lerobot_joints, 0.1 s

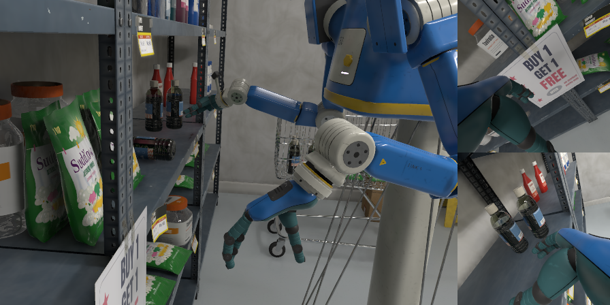R joints -13 17 17 115 -10 -53 119, 500 -503 107, 90 2 -44, -8 -97 -22, 84, tips 15 -2 125, 21 96 126, 4 96 125. L joints -19 25 23 118 39 -71 -12, 396 432 38, 0 0 -100, -100 0 0, 96, tips 15 12 123, 21 -106 124, 4 -106 125. Torso joints 741. Base. Camera 550 1051 384, -13 -96 -26, -99 12 5
{"right_j1.pos": -13.1, "right_j2.pos": 17.1, "right_j3.pos": 17.4, "right_j4.pos": 114.9, "right_j5.pos": -10.5, "right_j6.pos": -53.1, "right_j7.pos": 119.2, "right_grip.pos": 87, "right_thumb_x.pos": 15.1, "right_thumb_y.pos": -2.4, "right_thumb_z.pos": 124.5, "right_index_x.pos": 20.9, "right_index_y.pos": 96.1, "right_index_z.pos": 125.7, "right_middle_x.pos": 4.2, "right_middle_y.pos": 96.4, "right_middle_z.pos": 125.3, "left_j1.pos": -19.0, "left_j2.pos": 25.2, "left_j3.pos": 22.6, "left_j4.pos": 118.0, "left_j5.pos": 39.3, "left_j6.pos": -70.6, "left_j7.pos": -11.8, "left_grip.pos": 100, "left_thumb_x.pos": 15.1, "left_thumb_y.pos": 11.9, "left_thumb_z.pos": 123.1, "left_index_x.pos": 21.2, "left_index_y.pos": -105.6, "left_index_z.pos": 124.3, "left_middle_x.pos": 4.1, "left_middle_y.pos": -106.1, "left_middle_z.pos": 125.3, "t1.pos": 741.1, "forward.pos": 0.0, "left.pos": 0.0, "turn_left.pos": 0.0}

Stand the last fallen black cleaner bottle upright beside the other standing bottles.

{"right_j1.pos": -9.1, "right_j2.pos": 13.8, "right_j3.pos": 12.1, "right_j4.pos": 118.9, "right_j5.pos": -14.1, "right_j6.pos": -64.8, "right_j7.pos": 117.9, "right_grip.pos": 88, "right_thumb_x.pos": 15.1, "right_thumb_y.pos": -2.8, "right_thumb_z.pos": 124.3, "right_index_x.pos": 21.0, "right_index_y.pos": 96.4, "right_index_z.pos": 125.8, "right_middle_x.pos": 4.2, "right_middle_y.pos": 96.2, "right_middle_z.pos": 125.3, "left_j1.pos": -19.0, "left_j2.pos": 25.2, "left_j3.pos": 22.6, "left_j4.pos": 118.1, "left_j5.pos": 39.4, "left_j6.pos": -70.7, "left_j7.pos": -11.8, "left_grip.pos": 100, "left_thumb_x.pos": 15.1, "left_thumb_y.pos": 11.9, "left_thumb_z.pos": 123.1, "left_index_x.pos": 21.2, "left_index_y.pos": -105.6, "left_index_z.pos": 124.3, "left_middle_x.pos": 4.1, "left_middle_y.pos": -106.1, "left_middle_z.pos": 125.3, "t1.pos": 740.5, "forward.pos": 0.0, "left.pos": 0.2, "turn_left.pos": 0.0}
